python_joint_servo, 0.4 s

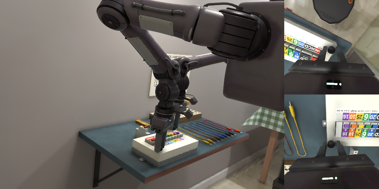R joints 79 27 -101 96 -75 -11 152, 437 -84 78, 0 0 -100, -11 99 0, 33. L joints 101 31 -132 125 -54 -12 -162, 319 135 78, 0 0 -100, -37 93 0, 33. Torso joints 793. Base. Camera -228 791 458, 70 -68 -22, -67 -73 12
right.servo_j([1.386, 0.472, -1.767, 1.676, -1.306, -0.191, 2.658])
right.gripper.move(0.033)
left.servo_j([1.757, 0.540, -2.310, 2.184, -0.939, -0.215, -2.823])
left.gripper.move(0.033)
torso.move(0.793)
base.move(0.000, 0.000, 0.000)

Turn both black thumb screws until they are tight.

right.servo_j([1.468, 0.463, -1.851, 1.703, -1.256, -0.136, 2.046])
left.servo_j([1.700, 0.597, -2.220, 2.189, -1.027, -0.230, -2.178])
